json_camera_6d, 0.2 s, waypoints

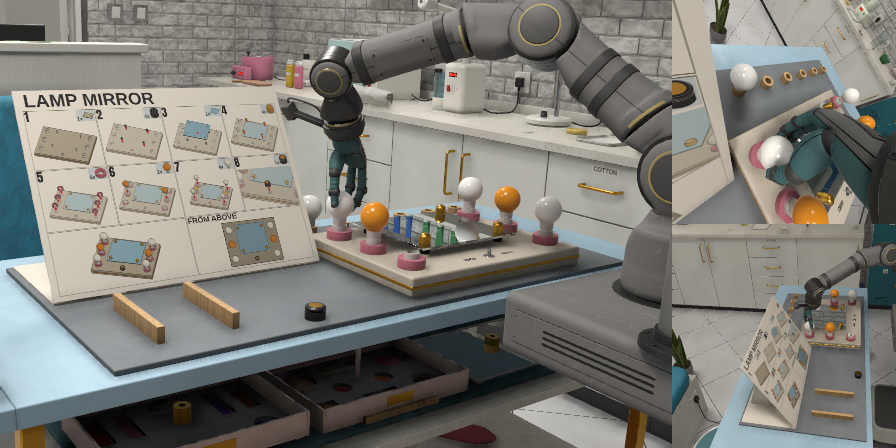R 9 -35 1363, -19 98 3, 55 8 83, 34, tips 8 14 104, 21 61 105, 5 61 105. Base. Camera 1234, 4 -97 -24
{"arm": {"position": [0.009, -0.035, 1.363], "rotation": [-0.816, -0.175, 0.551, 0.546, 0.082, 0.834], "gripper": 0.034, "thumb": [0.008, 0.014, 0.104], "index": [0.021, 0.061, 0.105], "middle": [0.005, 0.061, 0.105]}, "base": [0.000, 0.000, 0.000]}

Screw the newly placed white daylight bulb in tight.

{"arm": {"position": [0.009, -0.036, 1.361], "rotation": [-0.662, -0.209, 0.719, 0.712, 0.123, 0.691], "gripper": 0.018, "thumb": [0.017, 0.034, 0.100], "index": [0.019, 0.050, 0.102], "middle": [0.005, 0.050, 0.102]}, "base": [0.000, 0.000, 0.000]}
